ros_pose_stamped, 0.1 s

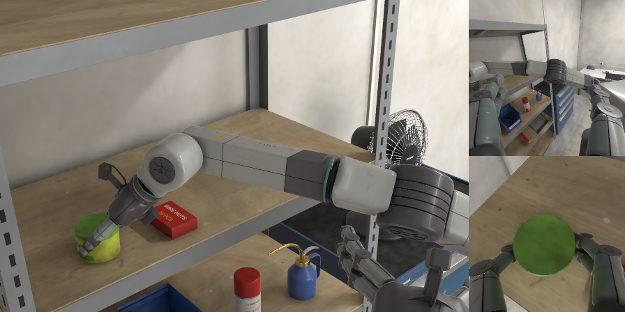R 831 -243 1438, 66 -17 -73, -25 -97 0, 67, tips 0 -46 146, 12 38 146, -12 39 147. L 349 81 1640, -8 -99 -7, -98 9 -15, 126, tips 0 75 145, 12 -74 147, -12 -74 147. Camera 480 660 2048, 10 -89 -44, -99 -10 -3
right_pose: {position: {x: 0.8311, y: -0.2434, z: 1.4383}, orientation: {x: 0.923, y: -0.118, z: 0.363, w: 0.047}}
right_gripper: {position: 0.0672}
right_thumb: {thumb_x: 0.0000, thumb_y: -0.0461, thumb_z: 0.1455}
right_index: {index_x: 0.0115, index_y: 0.0376, index_z: 0.1465}
right_middle: {middle_x: -0.0115, middle_y: 0.0387, middle_z: 0.1467}
left_pose: {position: {x: 0.3494, y: 0.0811, z: 1.6400}, orientation: {x: 0.455, y: -0.572, z: 0.500, w: 0.465}}
left_gripper: {position: 0.1261}
left_thumb: {thumb_x: 0.0000, thumb_y: 0.0752, thumb_z: 0.1454}
left_index: {index_x: 0.0115, index_y: -0.0741, index_z: 0.1465}
left_middle: {middle_x: -0.0115, middle_y: -0.0741, middle_z: 0.1465}

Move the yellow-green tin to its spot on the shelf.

right_pose: {position: {x: 0.8307, y: -0.2430, z: 1.4386}, orientation: {x: 0.923, y: -0.118, z: 0.362, w: 0.047}}
right_gripper: {position: 0.0528}
right_thumb: {thumb_x: 0.0000, thumb_y: -0.0197, thumb_z: 0.1417}
right_index: {index_x: 0.0115, index_y: 0.0171, index_z: 0.1425}
right_middle: {middle_x: -0.0115, middle_y: 0.0192, middle_z: 0.1435}
left_pose: {position: {x: 0.3497, y: 0.0809, z: 1.6399}, orientation: {x: 0.455, y: -0.572, z: 0.500, w: 0.464}}
